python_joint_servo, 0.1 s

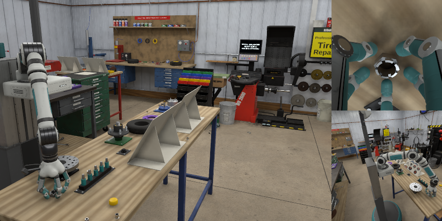R joints 37 73 71 0 36 -123, 554 -374 15, 0 0 -100, 7 100 0, 52, tips 0 -34 146, 32 -11 146, 20 27 147, -20 27 147, -32 -11 147. Torso joints 936. Base. Camera 1400 -1143 670, -38 88 -27, 92 40 1
arm.servo_j([0.649, 1.267, 1.245, -0.001, 0.629, -2.146])
arm.gripper.move(0.052)
arm.move_thumb(0.000, -0.034, 0.146)
arm.move_index(0.032, -0.011, 0.146)
arm.move_middle(0.020, 0.027, 0.147)
arm.move_ring(-0.020, 0.027, 0.147)
arm.move_little(-0.032, -0.011, 0.147)
torso.move(0.936)
base.move(0.000, 0.000, 0.000)

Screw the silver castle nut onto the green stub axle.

arm.servo_j([0.649, 1.266, 1.248, -0.001, 0.626, -2.146])
arm.gripper.move(0.050)
arm.move_thumb(0.000, -0.032, 0.146)
arm.move_index(0.030, -0.010, 0.146)
arm.move_middle(0.019, 0.026, 0.147)
arm.move_ring(-0.019, 0.026, 0.147)
arm.move_little(-0.030, -0.010, 0.147)
